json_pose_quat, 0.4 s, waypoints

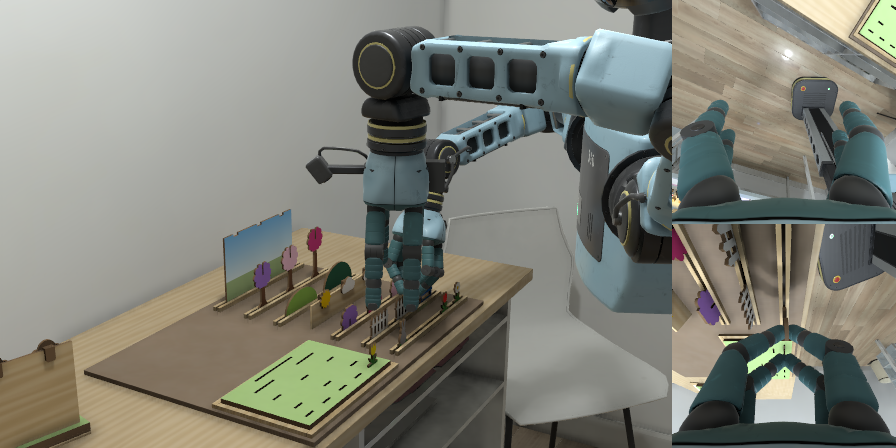R 362 -236 111, 16 34 -93, -91 42 0, 0, tips 18 -4 130, 19 9 131, -19 6 130, -19 -4 130. L 362 304 335, 0 0 -100, 0 -100 0, 112, tips 19 66 131, 19 -66 131, -19 -66 131, -19 66 131. Base. Camera 324 1222 676, 10 -95 -30, -99 -11 -1
{"right": {"position": [0.362, -0.236, 0.111], "rotation": [0.161, -0.528, 0.828, 0.101], "gripper": 0.000, "thumb": [0.018, -0.004, 0.130], "index": [0.019, 0.009, 0.131], "middle": [-0.019, 0.006, 0.130], "ring": [-0.019, -0.004, 0.130]}, "left": {"position": [0.362, 0.304, 0.335], "rotation": [0.000, 1.000, 0.000, -0.001], "gripper": 0.112, "thumb": [0.019, 0.066, 0.131], "index": [0.019, -0.066, 0.131], "middle": [-0.019, -0.066, 0.131], "ring": [-0.019, 0.066, 0.131]}, "base": [0.000, 0.000, 0.000]}

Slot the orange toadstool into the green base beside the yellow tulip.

{"right": {"position": [0.423, -0.101, 0.120], "rotation": [0.164, -0.527, 0.827, 0.105], "thumb": [0.018, 0.021, 0.113], "index": [0.019, -0.029, 0.101], "middle": [-0.019, -0.029, 0.102], "ring": [-0.019, 0.031, 0.101]}, "left": {"position": [0.363, 0.305, 0.335]}}
